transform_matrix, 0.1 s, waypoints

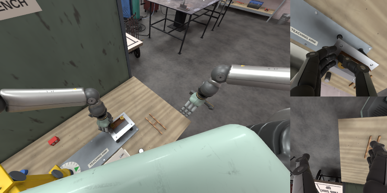R 376 -419 217, 15 -8 -99, -48 86 -15, 126, tips 0 -86 138, 23 85 140, 0 85 140, -23 84 140. L 415 148 137, -5 4 -100, 82 -57 -7, 2, tips 0 6 140, 23 -13 146, 0 -14 146, -23 -13 146. Base. Camera 123 -18 836, 54 -16 -83, -28 -96 0
right matrix: -0.864 -0.481 0.151 0.376 -0.496 0.865 -0.082 -0.419 -0.091 -0.145 -0.985 0.217; gripper: 0.126; thumb: 0.000 -0.086 0.138; index: 0.023 0.085 0.140; middle: 0.000 0.085 0.140; ring: -0.023 0.084 0.140
left matrix: 0.570 0.820 -0.055 0.415 0.821 -0.569 0.035 0.148 -0.002 -0.065 -0.998 0.137; gripper: 0.002; thumb: 0.000 0.006 0.140; index: 0.023 -0.013 0.146; middle: 0.000 -0.014 0.146; ring: -0.023 -0.013 0.146
base: 0.000 0.000 0.000

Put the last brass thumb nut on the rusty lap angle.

right matrix: -0.865 -0.480 0.144 0.376 -0.493 0.867 -0.070 -0.420 -0.092 -0.131 -0.987 0.216; thumb: 0.000 -0.087 0.138; middle: 0.000 0.086 0.140; ring: -0.023 0.085 0.140
left matrix: 0.772 0.634 -0.043 0.413 0.635 -0.772 0.032 0.139 -0.013 -0.052 -0.999 0.137; gripper: 0.015; thumb: 0.000 0.018 0.146; index: 0.023 -0.015 0.147; ring: -0.023 -0.015 0.147
base: 0.000 0.000 -0.001
